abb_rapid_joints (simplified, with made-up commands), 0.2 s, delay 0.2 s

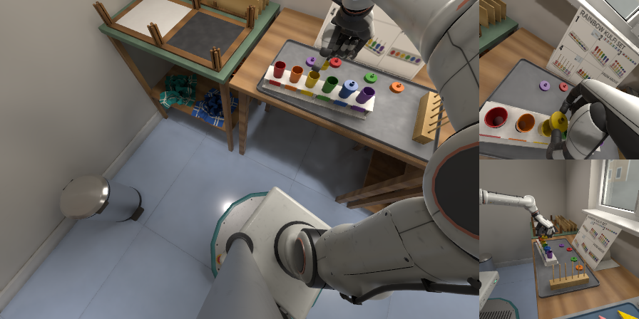R joints -35 7 95 -38 68 25, 548 299 120, -18 -1 -98, 98 -3 -18, 23, tips 24 36 155, 24 97 156, 9 64 89, -15 61 79, -31 59 72. Torso joints 270. Base. Camera -16 193 550, 28 23 -93, 63 -78 0
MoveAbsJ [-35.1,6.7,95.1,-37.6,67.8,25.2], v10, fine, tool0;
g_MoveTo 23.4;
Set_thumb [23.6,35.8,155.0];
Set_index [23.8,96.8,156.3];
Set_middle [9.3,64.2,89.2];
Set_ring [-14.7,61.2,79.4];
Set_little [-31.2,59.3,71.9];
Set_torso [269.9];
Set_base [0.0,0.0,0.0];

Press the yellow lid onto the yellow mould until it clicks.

MoveAbsJ [-34.6,6.3,96.5,-34.5,66.0,21.7], v80, fine, tool0;
g_MoveTo 8.2;
Set_thumb [24.8,51.5,148.9];
Set_index [26.0,83.3,150.8];
Set_middle [9.3,63.6,89.5];
Set_ring [-15.0,61.1,79.4];
Set_little [-30.3,58.9,72.3];
Set_base [-0.1,0.1,0.0];
